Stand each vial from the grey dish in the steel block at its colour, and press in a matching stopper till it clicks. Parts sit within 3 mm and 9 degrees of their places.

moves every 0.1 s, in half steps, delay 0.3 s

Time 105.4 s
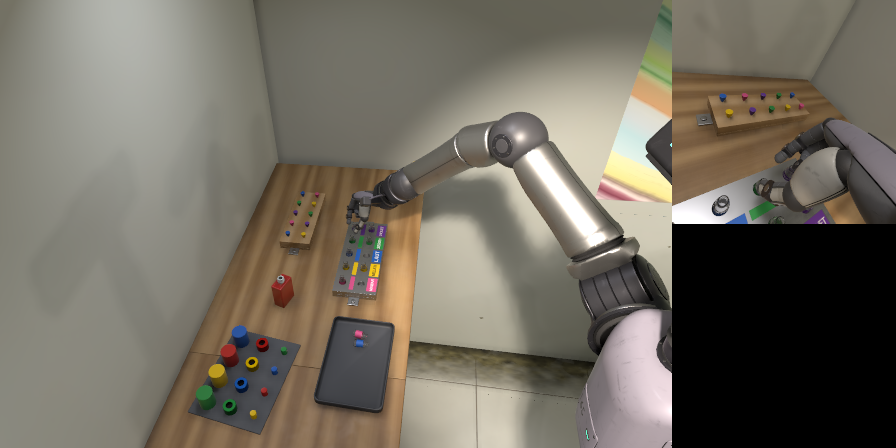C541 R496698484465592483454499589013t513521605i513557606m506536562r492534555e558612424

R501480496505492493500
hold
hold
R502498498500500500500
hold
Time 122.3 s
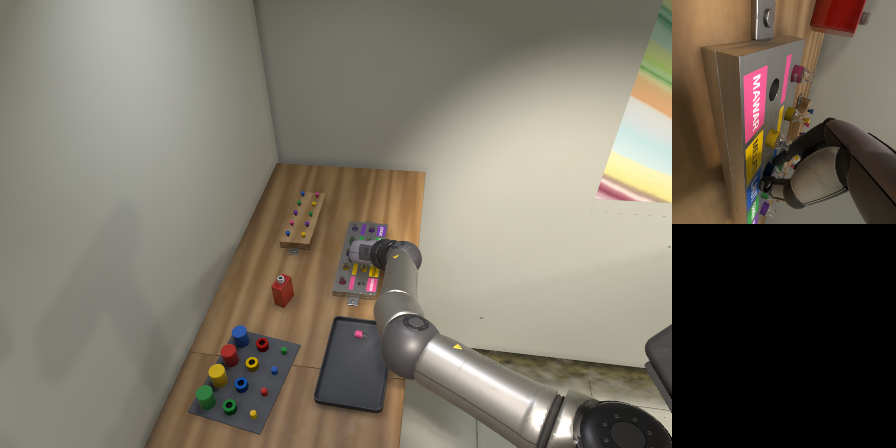C541 R504712470514564575402500518009t513523605i513553606m506537557r492535551e518657364

R498452490477528506500m499500502
R496460480471536509500m499500502
R497470472470538512500
R496478466468538514500m500500502
R498482464468538514500
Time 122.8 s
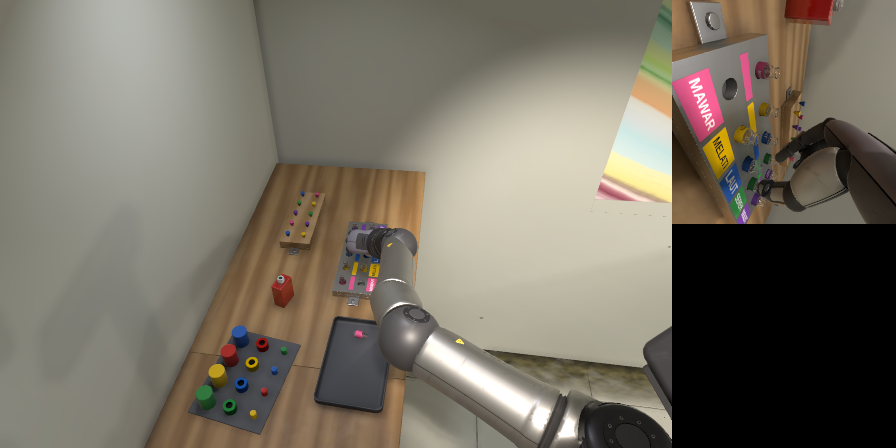C541 R504704468521573565405500531014t513521605i513558605m505537560r492534555e517648364

R497484462470538515500
R499486462471540517500
R499488460473540519500
R499488460473540521500
R501490461474538523500
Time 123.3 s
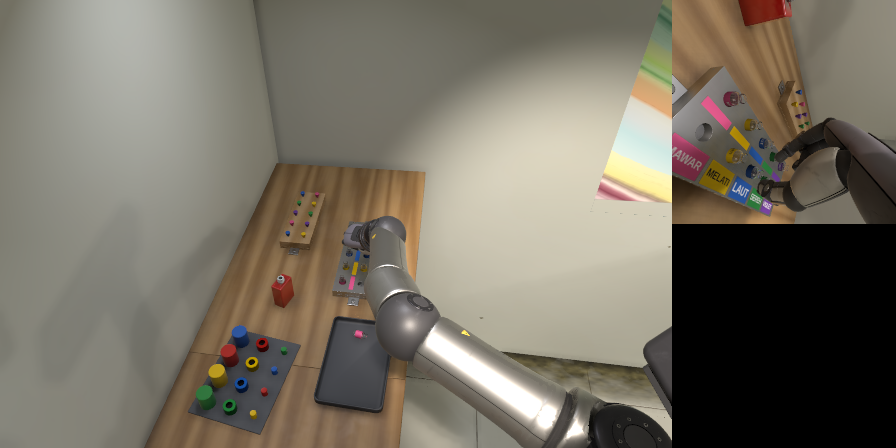C541 R503701461527587541416500555014t513521605i513558605m505537562r492534555e516640361

R501490461474538525500
R503492461476538525500
R503494459478538526500
R502494457481538528500
R502496457481540528500
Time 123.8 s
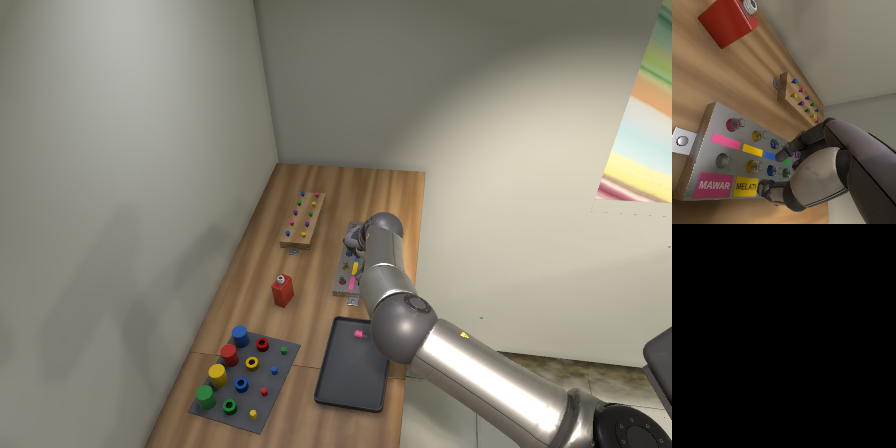C541 R503700452520596518434500575014t513521605i513558605m505537562r492534555e514636357

R503496459483540529500
R503498459483538529500
R503498459485538531500
R504500457488538533500
R504500455489538532500
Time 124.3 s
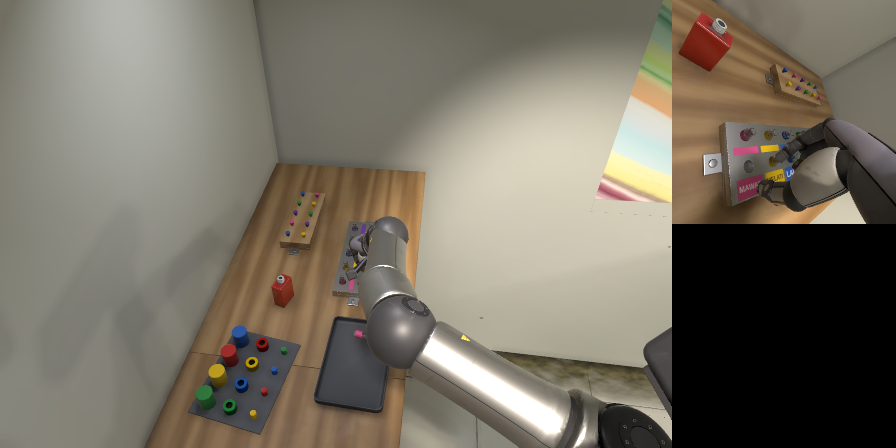C541 R502700444503600502457500590014t513521605i513558605m505537562r492534555e513632352

R504502455491538532500
R504502455491538532500
R504504455494538534500e490482467
R506504454496538533500e489484463
R506506454500538535500
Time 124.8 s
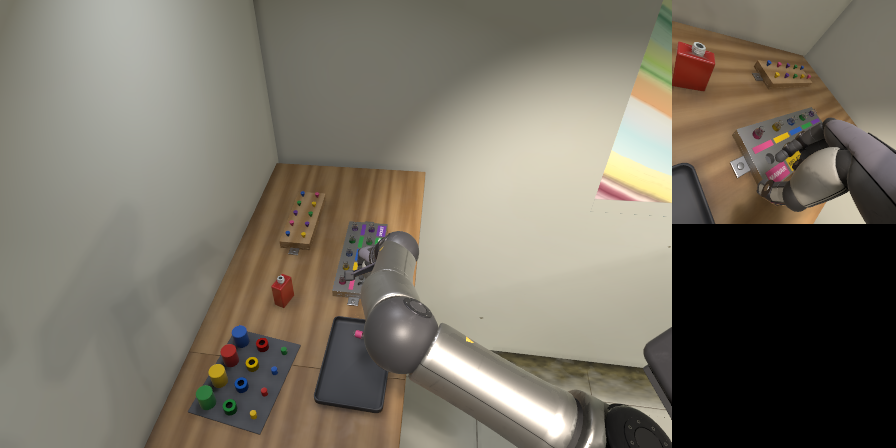C541 R502700435479598497483500599014t513521605i513558605m505537562r492534555e512626347

R504508453502538534500
R504510453502538534500
R504512453504538534500
R504514455506538533500
R503520459508538533500e473546440
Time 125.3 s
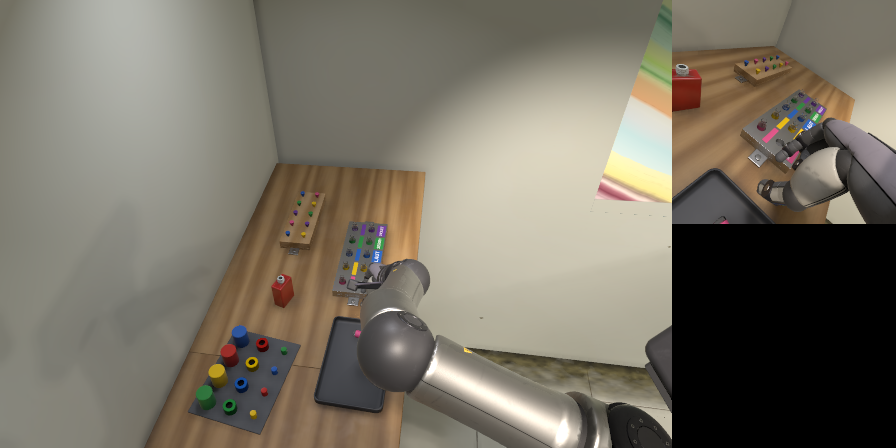C541 R502702426456590505510499600014t513521605i513558605m505537562r492534555e509624338

R504526465508536531500e473554442
R502522475506526521500
hold
hold
R502498498500502502500
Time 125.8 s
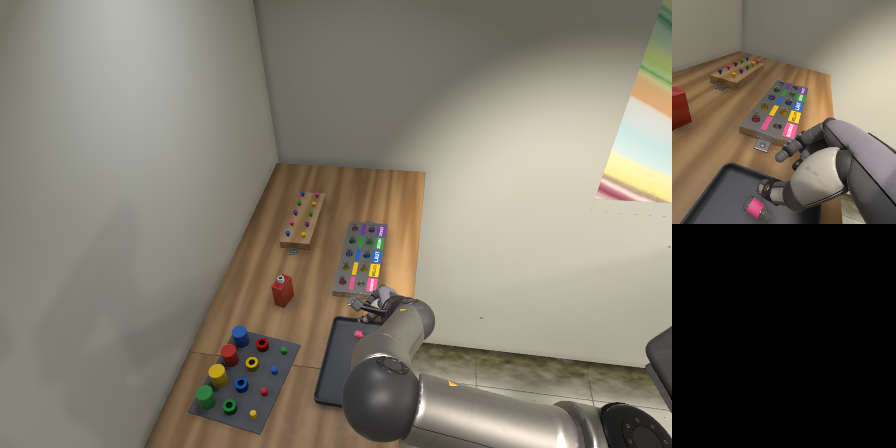C541 R502705419441578522534500594014t513521605i513558605m505537562r492534555e505632327

hold
hold
R496508489t500501500i500499500
R492522479
R490536475
R492544477502502500500
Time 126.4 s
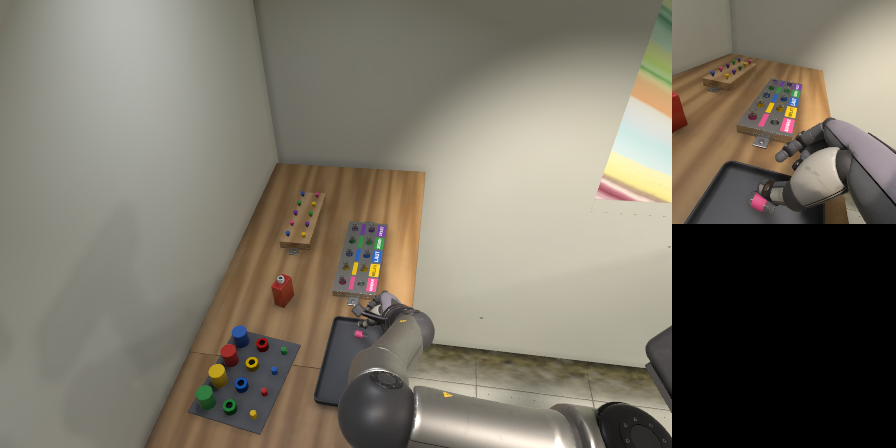C541 R502706419440577524537500593014t513521605i513558605m505537562r492534555e504634326

R495540485
R499534492
R499520496
hold
hold
